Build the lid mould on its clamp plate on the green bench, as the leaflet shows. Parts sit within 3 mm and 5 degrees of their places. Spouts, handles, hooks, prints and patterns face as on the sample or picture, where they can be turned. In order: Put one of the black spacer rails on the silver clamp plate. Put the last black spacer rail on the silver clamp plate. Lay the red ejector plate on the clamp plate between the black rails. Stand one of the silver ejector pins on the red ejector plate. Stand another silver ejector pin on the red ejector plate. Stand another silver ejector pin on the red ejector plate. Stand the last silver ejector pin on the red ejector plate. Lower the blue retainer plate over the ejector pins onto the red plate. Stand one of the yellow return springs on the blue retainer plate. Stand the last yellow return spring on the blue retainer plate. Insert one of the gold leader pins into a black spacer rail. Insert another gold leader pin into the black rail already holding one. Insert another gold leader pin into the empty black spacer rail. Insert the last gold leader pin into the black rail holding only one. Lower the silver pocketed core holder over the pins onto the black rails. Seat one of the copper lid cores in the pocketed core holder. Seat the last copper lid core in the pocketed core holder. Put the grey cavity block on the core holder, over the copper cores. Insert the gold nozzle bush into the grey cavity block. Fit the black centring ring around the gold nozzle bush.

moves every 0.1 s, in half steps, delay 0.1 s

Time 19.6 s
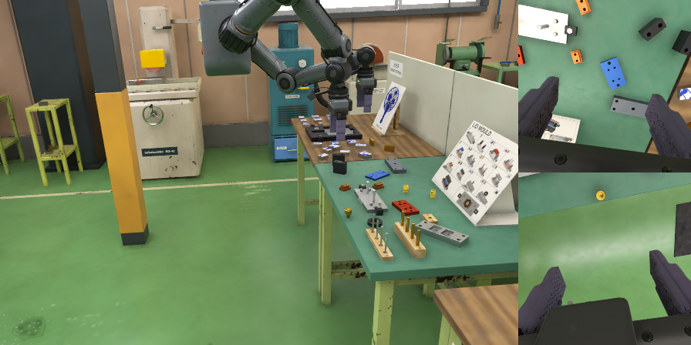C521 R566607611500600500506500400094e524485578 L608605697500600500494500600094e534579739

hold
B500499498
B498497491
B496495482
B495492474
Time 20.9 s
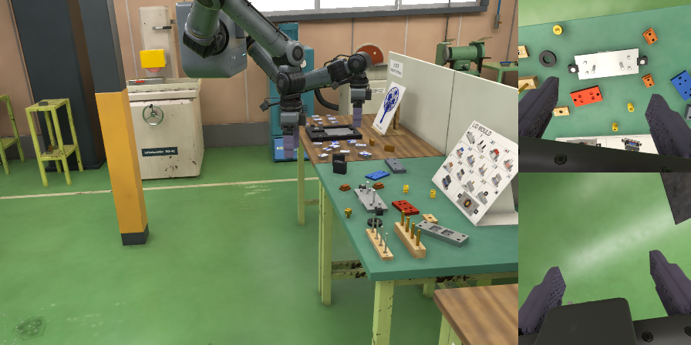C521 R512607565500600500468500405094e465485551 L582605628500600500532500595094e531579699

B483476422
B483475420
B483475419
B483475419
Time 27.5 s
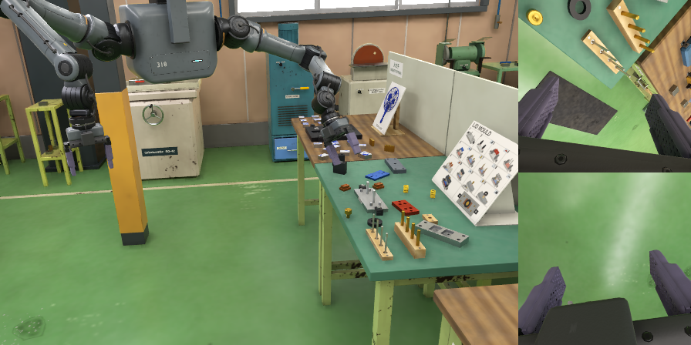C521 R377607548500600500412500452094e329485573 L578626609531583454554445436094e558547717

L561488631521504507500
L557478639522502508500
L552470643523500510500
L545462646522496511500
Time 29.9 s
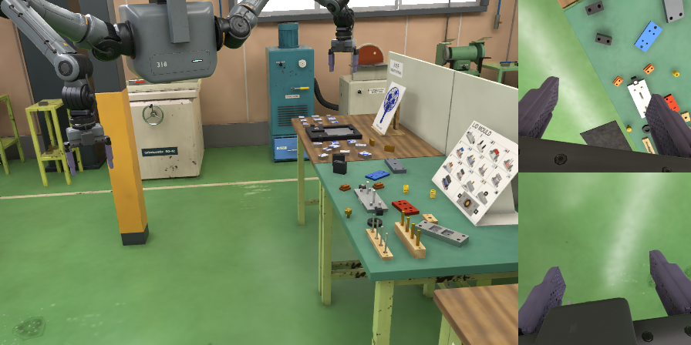C521 R377607548500600500412500452094e329485573 L591570726500600500584500446094e523471747

hold
R500504500 L500504500
R500512500e500512500 L500512500e502512499
R500518500e498520501 L500520500e500520500
R500524500e498526501 L500524500e499526498
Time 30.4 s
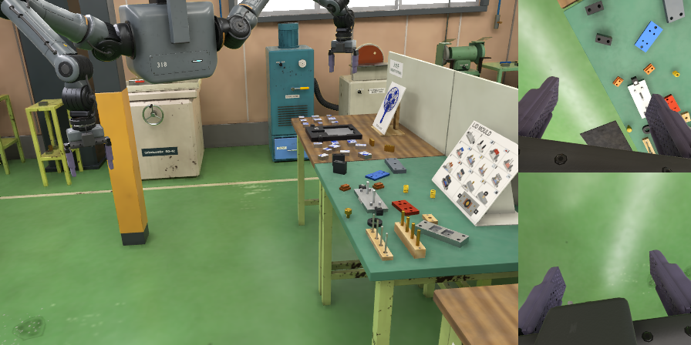C521 R377609548500600500412500452094e329488572 L591572726500600500584500446094e523473747

R500530500e500530500 L500530500e500532500
R500538500e500538500 L500538500e500538500
R500544500e502542499 L500542500e502542499
R500550500e502546496 L500548500e503546500
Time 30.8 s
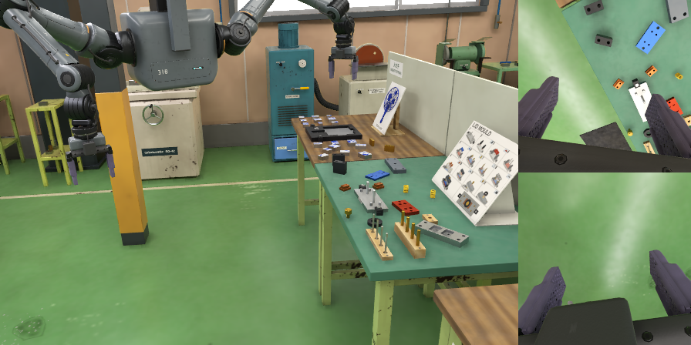C521 R377617548500600500412500452094e330496572 L591580726500600500584500446094e523481747

R500548500e502546496 L500548500e503546500
R500544500e500544500 L499546498e503542500
R500540500e500540500 L500542500e500540500
R500540500e500540500 L500538500e500540500
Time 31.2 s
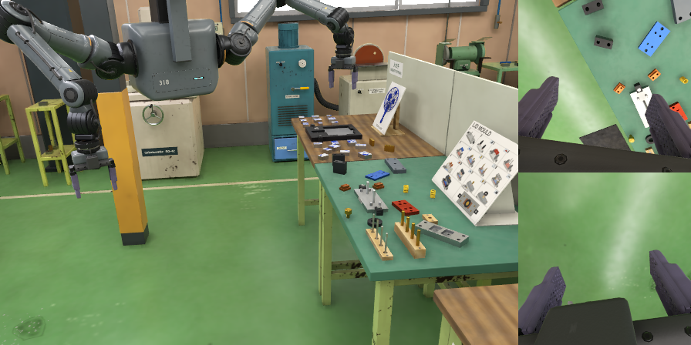C521 R377627549500600500412500452094e330506572 L591590726500600500584500446094e524491747

R500540500e500540500 L500538500e500540500
R500540500e500540500 L500540500e500540500
R500538500e498538501 L500540500e500540500
R500540500e500540500 L500540500e500540500
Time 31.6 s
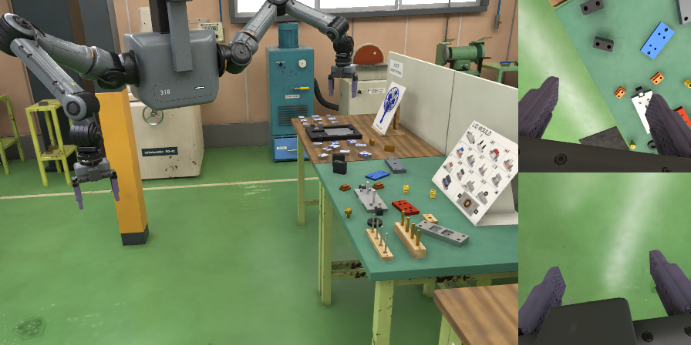C521 R377636548500600500412500452094e330514572 L591599726500600500584500446094e524500747

R500540500e500540500 L500538500e500540500
R500542500e500540500 L500542500e500540500
R500540500e500540500 L500540500e500540500
R500538500e498540501 L498540501e500540500
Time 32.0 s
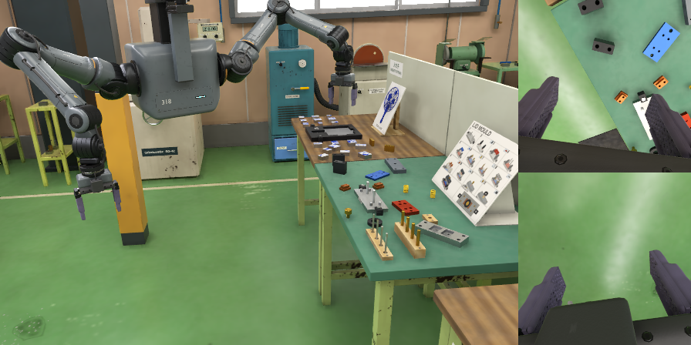C521 R377645549500600500412500452094e330524572 L591608726500600500584500446094e524509747

R500536500e498538501 L500538500e500540500
R500538500e500538500 L500538500e500540500
R500538500e500538500 L500538500e500538500
R500540500e500538500 L500538500e500538500
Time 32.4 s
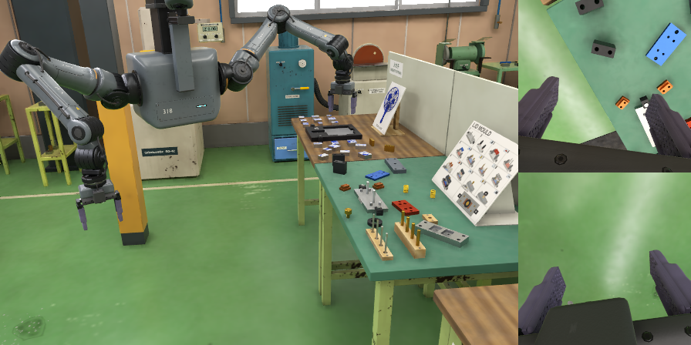C521 R377655548500600500412500452094e330532572 L591618726500600500584500446094e524517747

R500538500e500538500 L500538500e502538499
R500538500e500538500 L500538500e502538499
R500538500e498538501 L500538500e500538500
R500538500e498538501 L500538500e500538500
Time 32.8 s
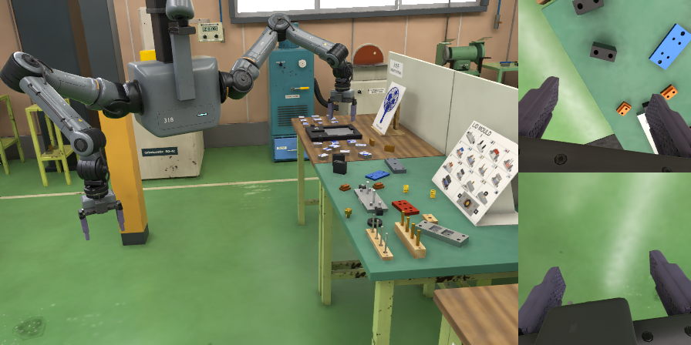C521 R377663549500600500412500452094e330541572 L591626726500600500584500446094e524526747

R500540500e500540500 L500540500e500540500
R500540500e500540500 L500538500e500540500
R500540500e500540500 L500540500e500540500
R500540500e500540500 L500540500e500540500
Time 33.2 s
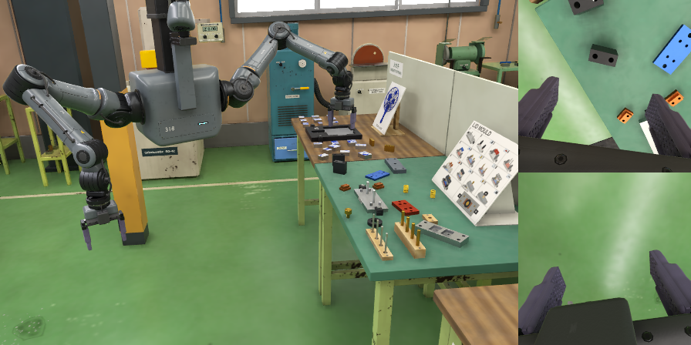C521 R377671548500600500412500452094e330549572 L591634726500600500584500446094e524535747

R500540500e500540500 L500542500e502540499
R500540500e500540500 L500540500e500540500
R500538500e498538501 L500538500e500540500
R500540500e500540500 L500538500e500540500
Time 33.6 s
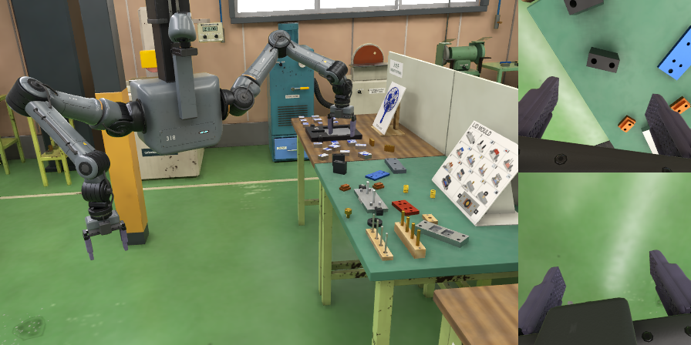C521 R377680549500600500412500452094e330558572 L591643726500600500584500446094e524543747

R500540500e500540500 L500538500e500540500
R500540500e500540500 L500540500e500540500
R500538500e500540500 L500540500e500540500
R500538500e500538500 L500540500e500538500
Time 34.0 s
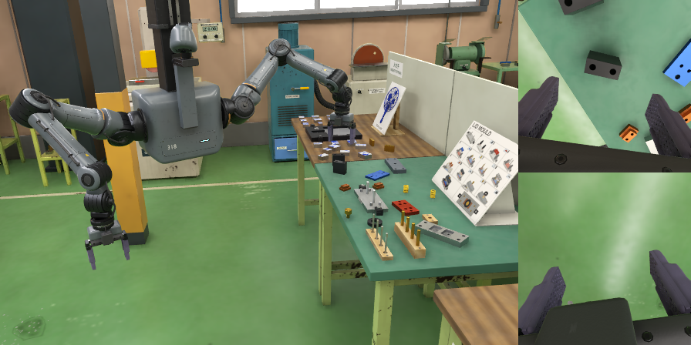C521 R377689549500600500412500452094e330567572 L591652726500600500584500446094e524552747

R500538500e500538500 L500538500e500538500
R500534500e500536503 L500534500e499536498
R500528500e497534505 L500528500e496534498
R500520500e497526505 L500520500e496526498
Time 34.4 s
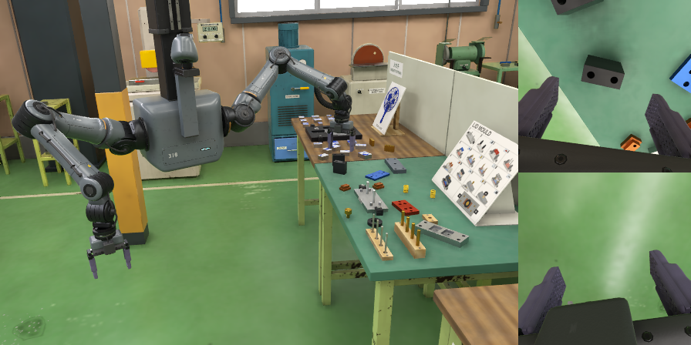C521 R377696548500600500412500452094e329575572 L591660726500600500584500446094e523560747

R500514500e500516503 L500512500e499516498
L500506500
hold
R500502500
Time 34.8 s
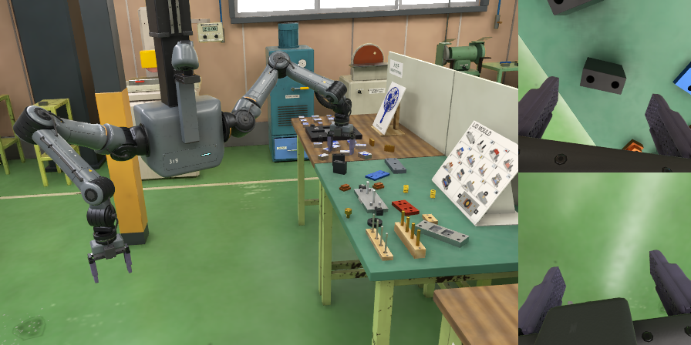C521 R377699548500600500412500452094e329577573 L590662726500600500584500446094e523562747

hold
L500502500
L500502500500500500482
L500506500
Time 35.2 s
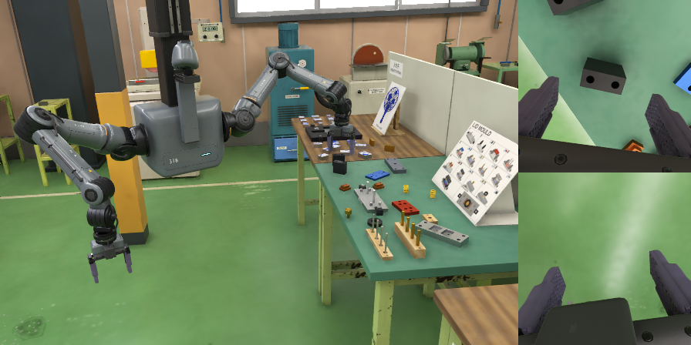C521 R377699548500600500412500452094e329577573 L590662726500600500584500446094e523562747

L499514498500502500500
L499528498500504500500
L496540498500506500500
L496538498500506500500
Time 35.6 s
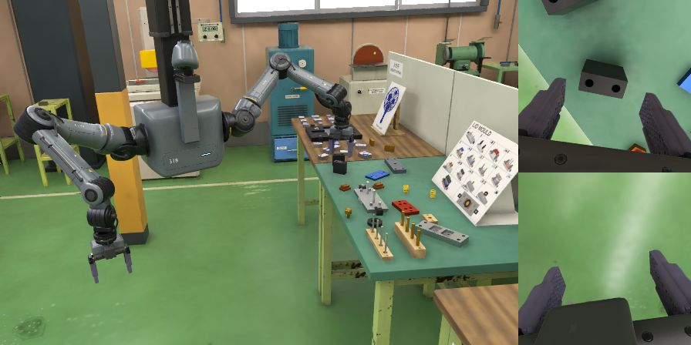C521 R377699548500600500412500452094e329577573 L590667725500600500583500444076e525565748

L497526500500504500500
L498520501500502500500
L500520500
L502526499
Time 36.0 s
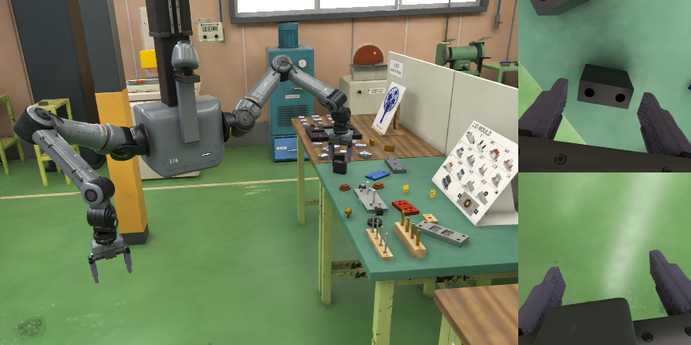C521 R377699549500600500412500452094e329577573 L590673725500600500582500442076e526567748

L500532500
L500528500
L500518500
hold
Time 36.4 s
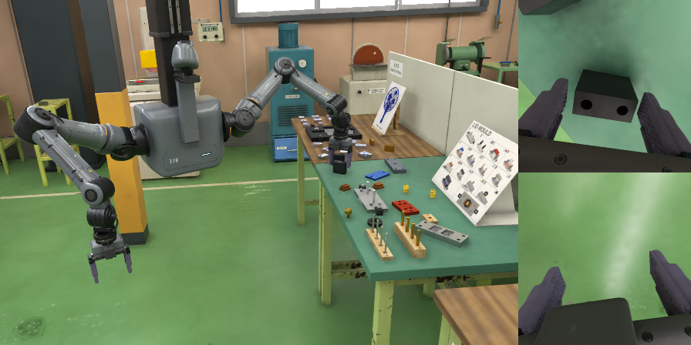C521 R377699548500600500412500452094e329577573 L590678725500600500582500442076e529570749

L500502500
L500500500500500500460
L500500500500500500460
L500500500500500500460
hold
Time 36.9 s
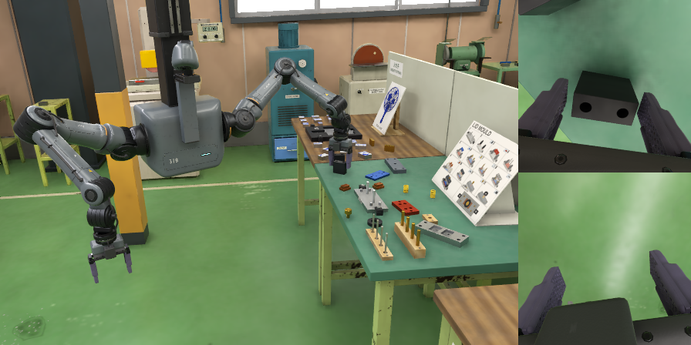C521 R377699548500600500412500452094e329577573 L590679725500600500582500442059e529570749

L500500500500500500460
L500500500500500500490
L500500500500500500490
L500494500500500500490
L500486500
L504474489500498500500
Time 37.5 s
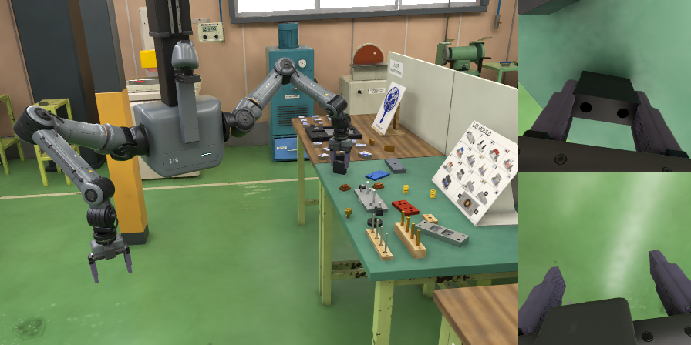C521 R377699548500600500412500452094e329577573 L589678725500600500582500442058e528569749

L509466473500494500500
L514460443500490500500
L515460416500484500500
L518462401500480500500
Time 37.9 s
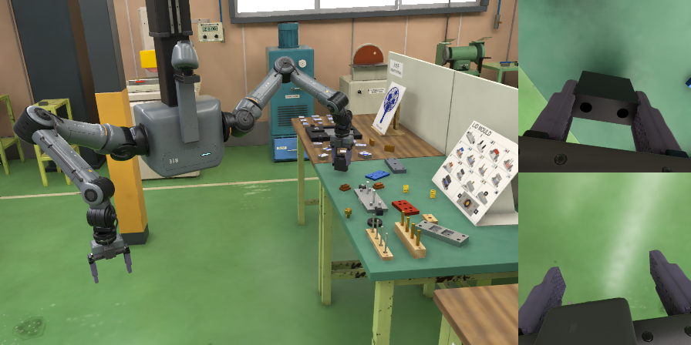C521 R377699549500600500412500452094e329577573 L591671716500600500585500447058e531568745

L520464397500480500500
L522468399500480500500
L520470400499480498500
L519470398499480498500
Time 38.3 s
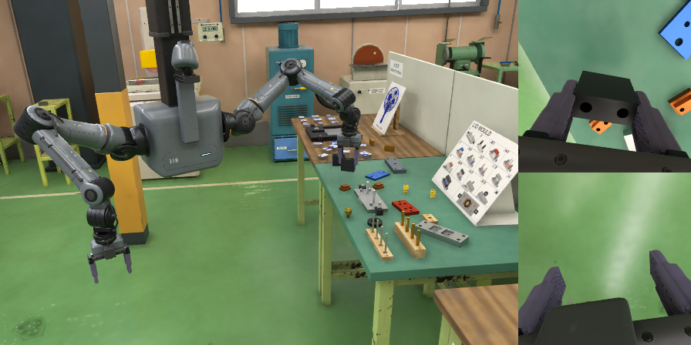C521 R377699548500600500412500452094e329577572 L596664691500600500593500463058e540571736

L519470398500480500500e535492429
L520474397498480501500e528480414
L522476396497480500500e526484413
L520480397499480498500e523490413
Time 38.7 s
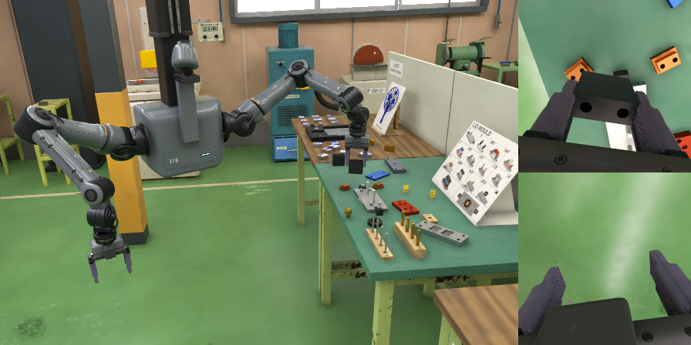C521 R377699548500600500412500452094e329577573 L599659672499600500597501476058e548569719

L520484397499480498500e519492408
L519490395499480498500
L519492395500480500500
L520496397500480500500
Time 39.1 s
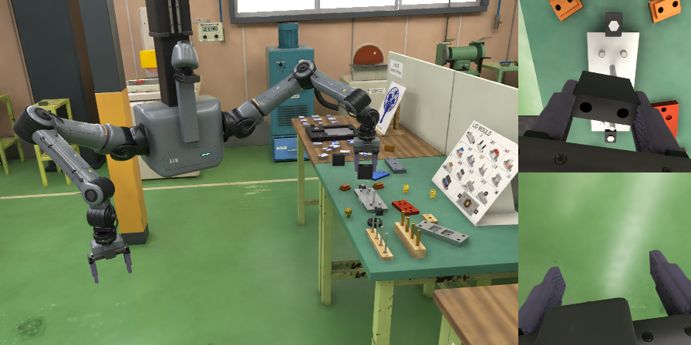C521 R377699549500600500412500452094e329577572 L603657649500600500600500492058e551569698

L518500401499482498500
L516502421499486498500
L510504446499488498500
L506502472
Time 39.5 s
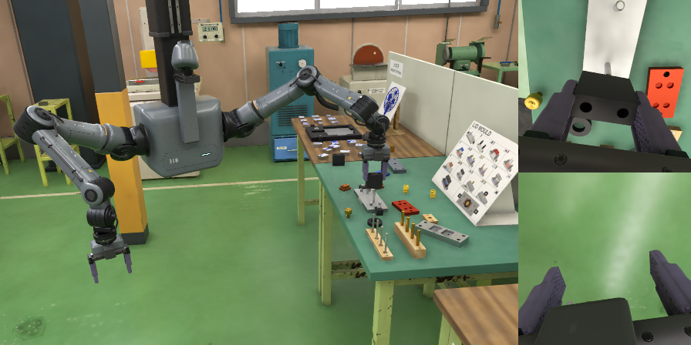C521 R377699548500600500412500452094e329577572 L607659628500600500600500506058e551572680

L504496492500498500500
L503494500
hold
hold
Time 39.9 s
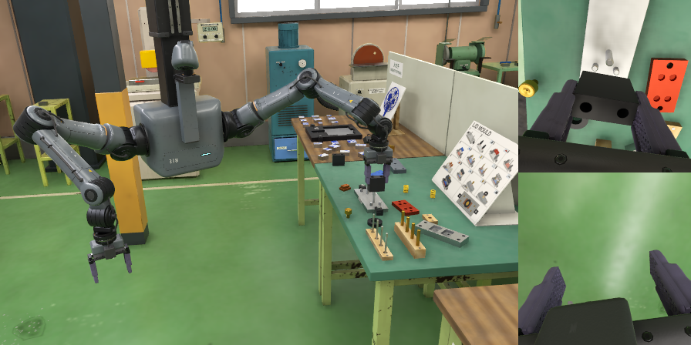C521 R377699549500600500412500452094e329577573 L607659628500600500600500507058e551573679

hold
hold
L503494500
hold
L503494500
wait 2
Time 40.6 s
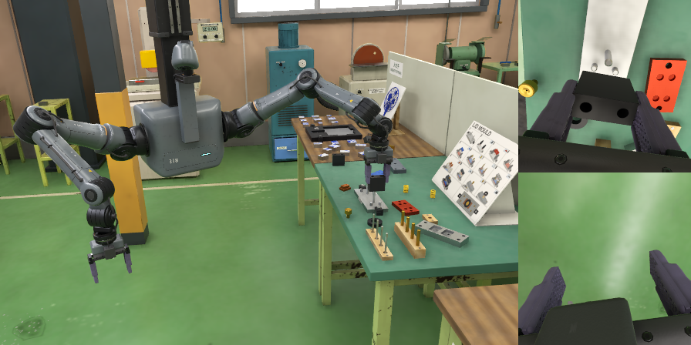C521 R377699549500600500412500452094e329577573 L607659628500600500600500507058e551573679

L502512499
L503530500
L501544502
L501546502
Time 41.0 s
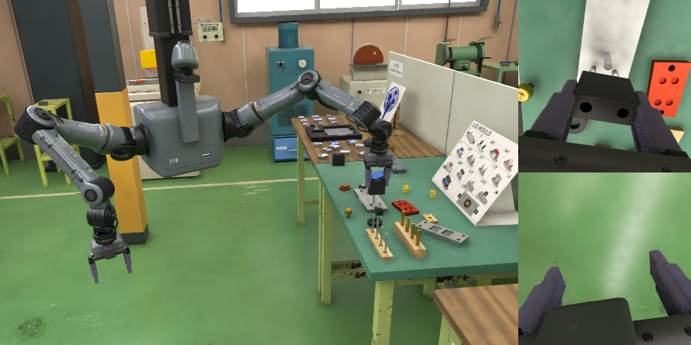C521 R377699549500600500412500452094e329577573 L608665628500600500600500507058e553575679

L500534500
L502518499
L502508499
L503506500
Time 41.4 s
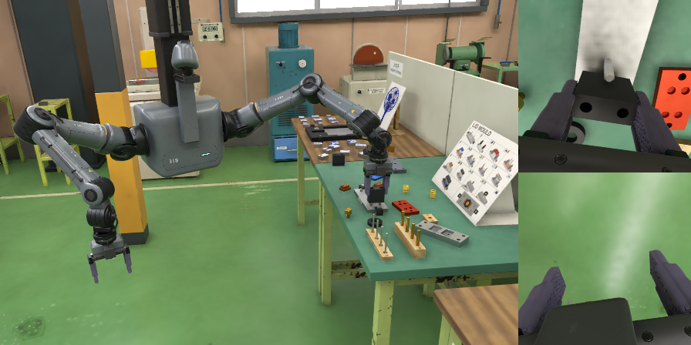C521 R377699548500600500412500452094e329577573 L607671628500600500600500507058e554578679

L503508500
L501514502
L501510502
L503506500
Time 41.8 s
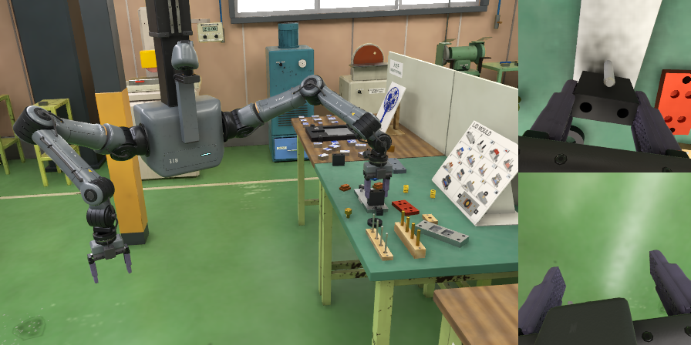C521 R377699548500600500412500452094e329577573 L607674628500600500600500507058e555580679

hold
hold
L503500500499500498510
hold
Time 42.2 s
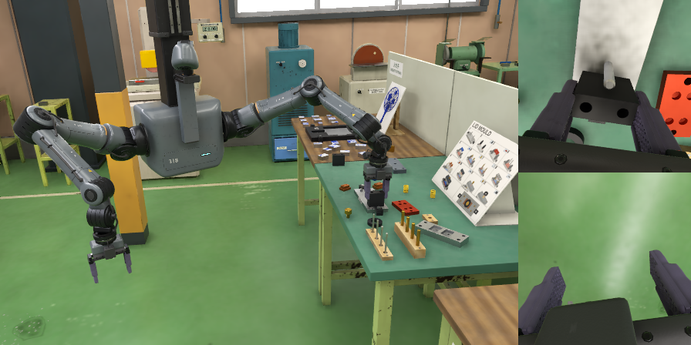C521 R377699548500600500412500452094e329577572 L607675628500600499600500507058e555580679

L503500500500500500500
hold
hold
hold
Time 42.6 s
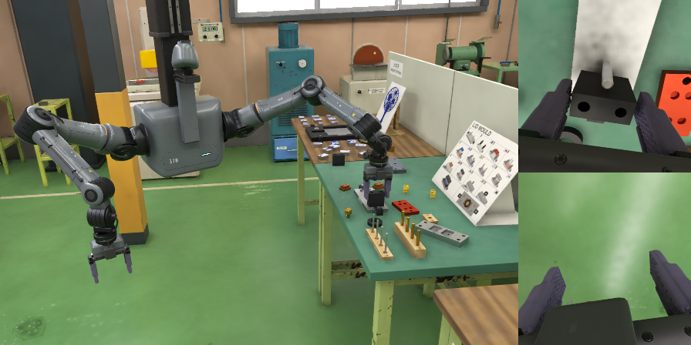C521 R377699548500600500412500452094e329577572 L608674628500600500600500507068e555580679

L498500501
L498488501
L500476500
L500464503
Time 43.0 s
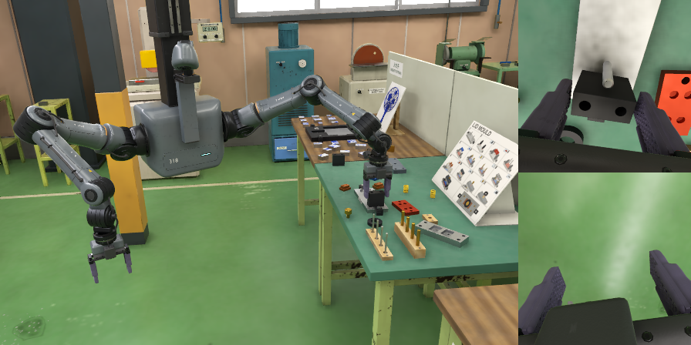C521 R377699548500600500412500452094e329577572 L608671628500600499600500507068e555579679

L499460508
L496462527
L493470549500502500500
L493476575
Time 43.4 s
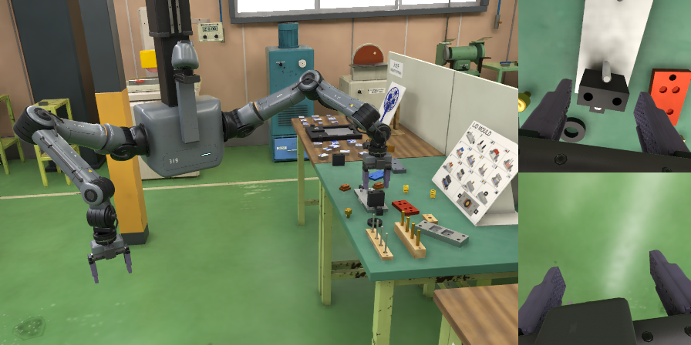C521 R377699548500600500412500452094e329577572 L607664633500600499600500506068e553574686

L491482594500502500500
L488490604
L485494606503504500508
L485498606503504500500e483498591
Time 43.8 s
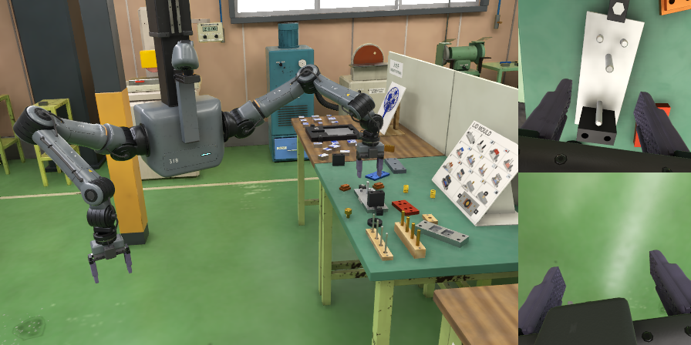C521 R377699549500600500412500452094e329577573 L604661656500600499600500504068e552573708

L488500607e479498589
L486502608500502500500
L488502607500504500500
L487506605501504502500
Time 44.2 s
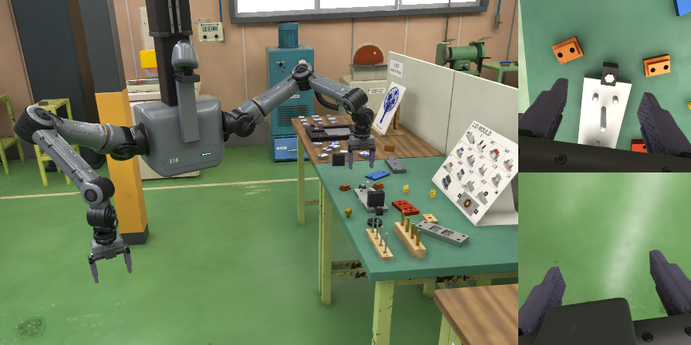C521 R377699549500600500412500452094e329577572 L601662679500600499600500502076e547574728

L487506605
L486506608500502500500
L488506610500504500500
L486506608
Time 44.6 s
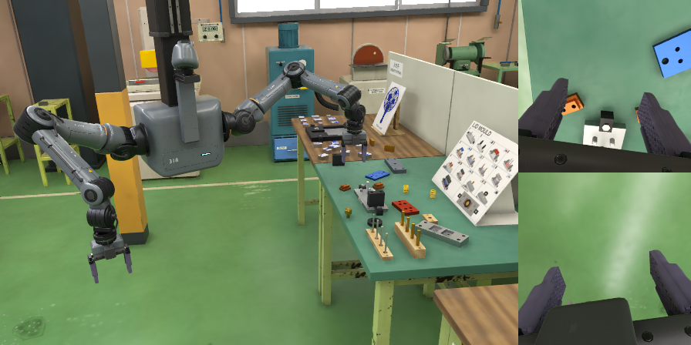C521 R377699549500600500412500452094e329577572 L599663703500600499600500499076e538572741

L486508608503502500500
L488508607
L488506607500504500500
L488506607
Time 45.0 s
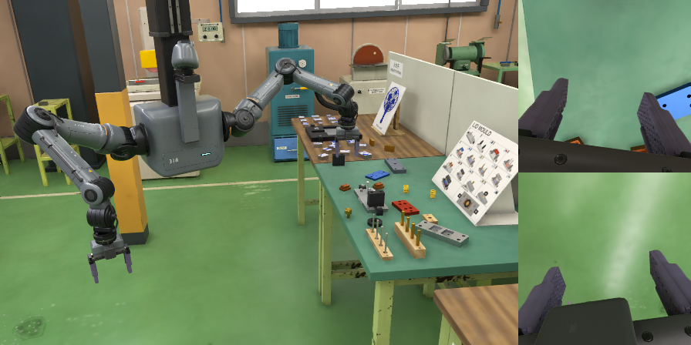C521 R377699548500600500412500452094e329577572 L596665726500600499600500497076e528569749

L487506605500502500500
L488506594502502499500
L491504581502502499500
L492504557
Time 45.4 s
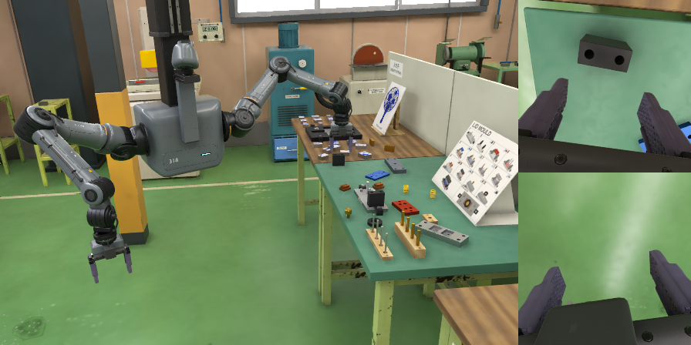C521 R377699549500600500412500452094e329577572 L593666747500600500600500495076e522568753

L496502534
L498502514500502500500
hold
hold
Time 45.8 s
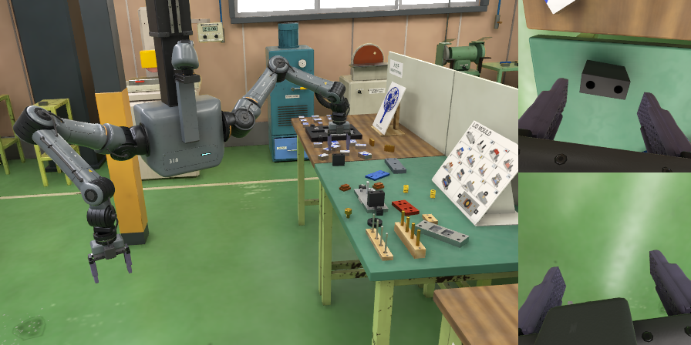C521 R377699548500600500412500452094e329577572 L592666752500600500600500494076e521568754

hold
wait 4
L499516498
L499534498
L500546500
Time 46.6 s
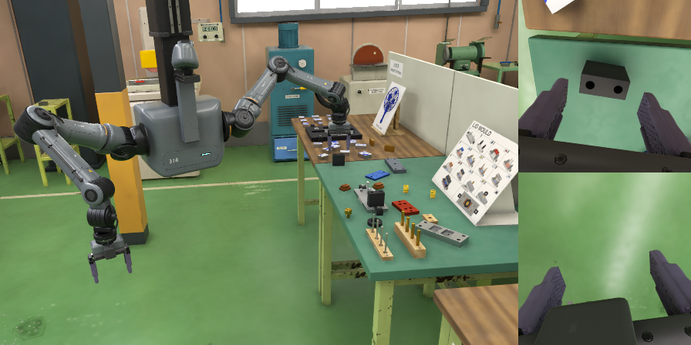C521 R377699549500600500412500452094e329577572 L592670751500600500600500494076e522570754

L500548500
L502536499
L500522500
hold
